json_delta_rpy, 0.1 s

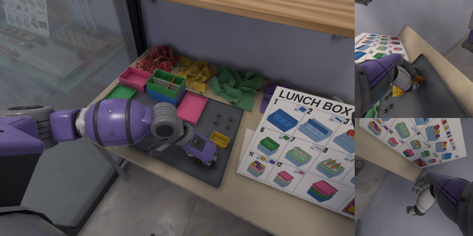R 261 -272 281, -79 -26 -55, 60 -48 -64, 46, tips 15 16 124, 21 78 125, 4 78 125, -12 79 122. L 372 50 36, 26 -1 -97, 4 100 0, 11, tips 15 -34 124, 24 -60 125, 6 -60 125, -10 -40 66. Base. Head 24 54. Camera 135 30 566, 54 24 -81, 41 -91 0

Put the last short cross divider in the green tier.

{"left": {"grip": 0.05, "thumb": {"thumb_x": 0.2, "thumb_y": -1.2, "thumb_z": 0.3}, "index": {"index_x": 0.0, "index_y": 2.0, "index_z": 0.0}, "middle": {"middle_x": 0.0, "middle_y": 3.0, "middle_z": 0.0}}}
